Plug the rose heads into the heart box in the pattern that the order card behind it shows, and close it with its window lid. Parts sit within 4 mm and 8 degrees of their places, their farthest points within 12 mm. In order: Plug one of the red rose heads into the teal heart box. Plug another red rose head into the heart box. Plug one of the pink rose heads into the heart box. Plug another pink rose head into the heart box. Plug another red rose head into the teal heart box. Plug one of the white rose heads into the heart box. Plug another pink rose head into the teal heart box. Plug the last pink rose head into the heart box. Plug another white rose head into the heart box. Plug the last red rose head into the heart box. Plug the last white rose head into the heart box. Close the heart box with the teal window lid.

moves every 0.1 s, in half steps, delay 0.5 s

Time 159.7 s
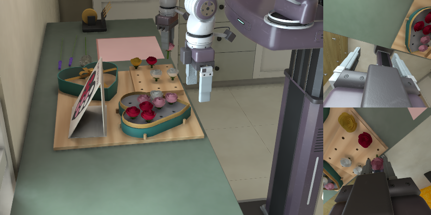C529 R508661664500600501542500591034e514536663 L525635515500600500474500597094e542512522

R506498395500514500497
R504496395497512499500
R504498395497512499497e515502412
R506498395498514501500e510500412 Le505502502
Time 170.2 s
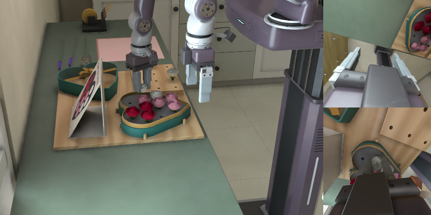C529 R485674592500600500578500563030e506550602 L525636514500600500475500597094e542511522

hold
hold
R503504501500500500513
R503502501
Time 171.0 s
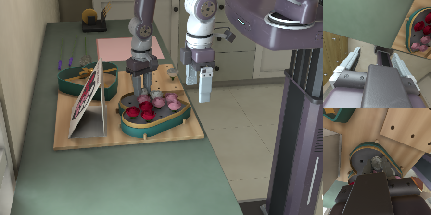C529 R485677592500600500578500563030e505554602 L525636514500600500475500597094e542512522

R504446520500494500500
R504442542500486500503
R506460569500482500500
R508486591500482500500
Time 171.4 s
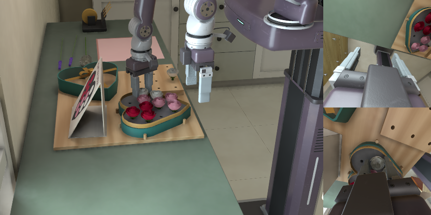C529 R485676592500600500578500563043e505553602 L525636514500600500475500597094e542512522

R510500601499482498500
R511502603500482500500
R511504603502482499500
R513504603502482499503
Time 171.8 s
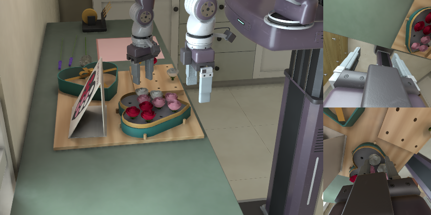C529 R486665598499600500573501568046e507544605 L525636514500600500475500597094e542512522

R511502603500482500500
R511502603500482500500
R511504603500482500500
R511504603500482500504
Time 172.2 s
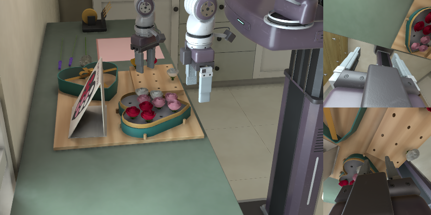C529 R488665619500600499564501577046e504540620 L525636514500600500474500597094e542512522

R510504601503482501500
R511508594503482501500
R511512571500482500500
R507516545500484500500
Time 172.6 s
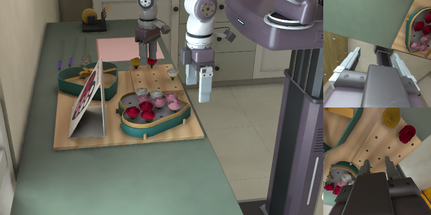C529 R490666641500600499553501585046e504541638 L525636514500600500474500597094e542512522

R504512522
R502508506
R500502500
hold
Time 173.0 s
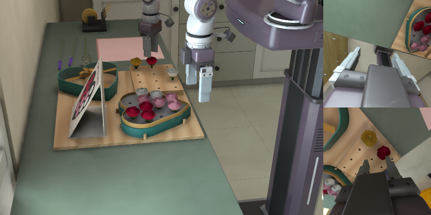C529 R492668661500600499541501591050e506542655 L525635515500600500475500597094e542512522

hold
R502510499500498500500
R502522499500498500497
R502530499
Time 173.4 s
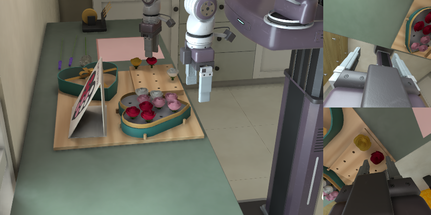C529 R492670665500600499536500593050e507545660 L525636515500600500475500597094e542512522

R502530499501500502497
R504524499501500502497
R502512499500500500497
R502504499500500500497
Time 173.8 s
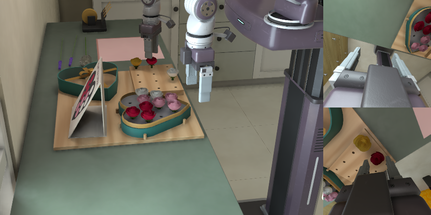C529 R492672665500600500536500593050e506546660 L525635515500600500475500597094e542512522

R503502501500500500497
R503502501500500500497
hold
R502500499500500500497
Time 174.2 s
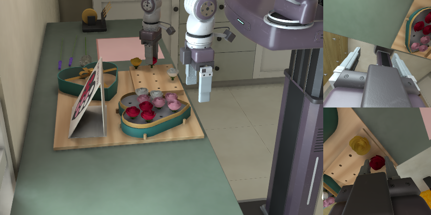C529 R492678665500600500536500593043e505552660 L525636515500600500475500597094e542512522

R502494499500500500497
R502478499500500500497
R502460499501500502497
R502436499501496502497
R502420493500490500497
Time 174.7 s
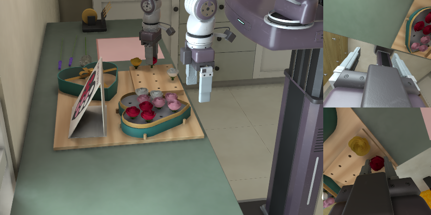C529 R492678665500600500536500593039e505553660 L525636514500600500474500597094e542512522

R504422466499488498497
R509436436499488498497
R512462411500486500497
R513484396500486500497
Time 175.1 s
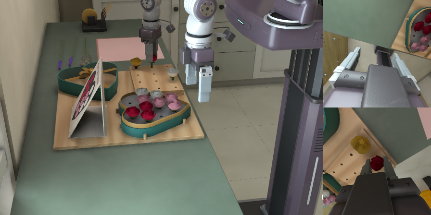C529 R492674665500600500536500593036e506549660 L524636515500600500475500597094e542512522

R512496390500486500497
R515500391499486498497
R515500391499488498497
R513498392500488500497
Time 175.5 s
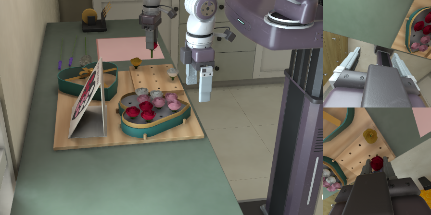C529 R493659658500600500529500596035e509534653 L525635515500600500474500597094e542512522

R513498392500486500500
R512500390500486500497
R512500390498486501500
R515500391498488501497
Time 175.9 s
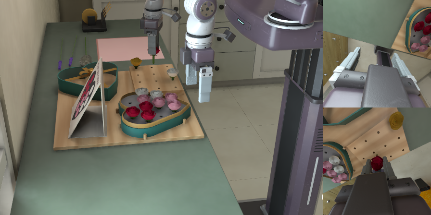C529 R495657636500600500518500598033e508532636 L525636514500600500474500597094e542512522

R515500391498488501500
R515500391497486499500
R512498390497486499497
R513500392497486499500
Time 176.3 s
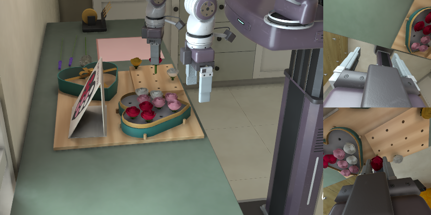C529 R497657613500600501509499600033e511532616 L525636514500600500474500597094e542512522

R511504392498486501500
R512508401498488501500
R511512429497488499500
R507514458497488499500
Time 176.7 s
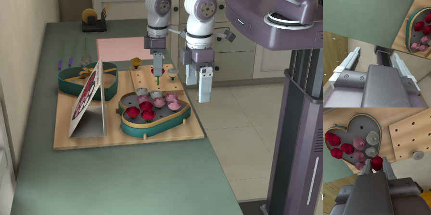C529 R499657590500600501500499600032e516533600 L525636514500600500475500597094e542512522

R505514481498492501497
R503510490
R501506497
hold
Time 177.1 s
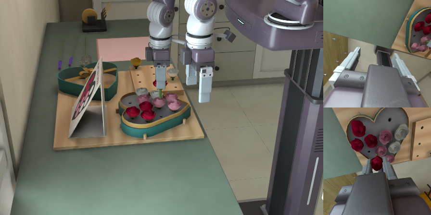C529 R501658568499600501490499600032e522537587 L525636514500600500475500597094e542512522

hold
hold
R502516499499500498495
R502530499
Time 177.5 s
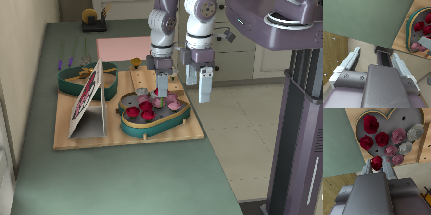C529 R502661561499600500485500599032e523541583 L525636514500600500475500597094e542512522

R502534499500500500500
R501528502500500500504
R501526504
R501526504
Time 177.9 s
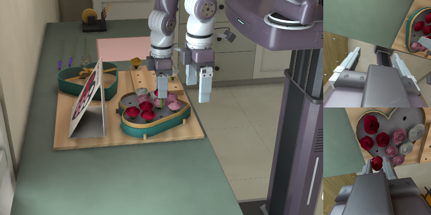C529 R502662561499600500485500599032e523541583 L525636514500600500475500597094e542512522

R501532504
R501538502
R503534501498500501504
R503522501
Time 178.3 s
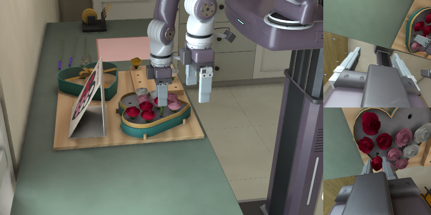C529 R502669561501600500485500599030e521548581 L525636514500600500475500597094e542512522

hold
R501508502
hold
hold
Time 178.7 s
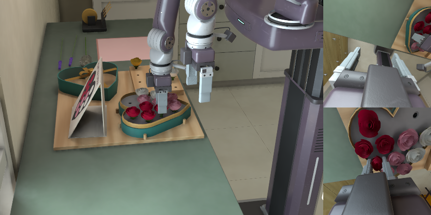C529 R502676561501600500485500599030e520554580 L525636514500600500475500597094e542512522

R501506502501500502513
R501502502
R501498502
R503488501
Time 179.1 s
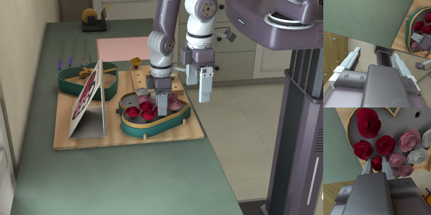C529 R502677561501600500485500599029e520556580 L525636514500600500475500597094e542512522

R503474503
R502458506
R504444522
R508442546500500500503
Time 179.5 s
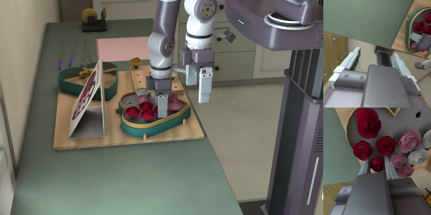C529 R502678561500600500484500599042e520556580 L524636514500600500474500597094e542512522

R512462573
R514486596
R516500606
R516502606
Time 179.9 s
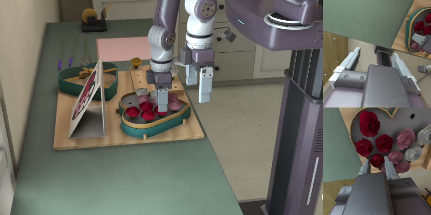C529 R502671562500600500484500599042e521551581 L525636514500600500475500597094e542511522

R516502606
R518502605502500499503e466496561 Le502500499
R518504605e467500569
R515504604e471502578
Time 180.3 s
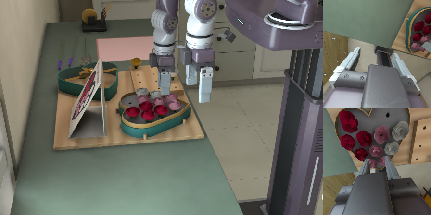C529 R504665578499600500484500599045e519541589 L525636514500600500475500597094e542512522

R516502606500500500500e471504585
R518502605e471506589 Le497500499
R517506603
R516508595
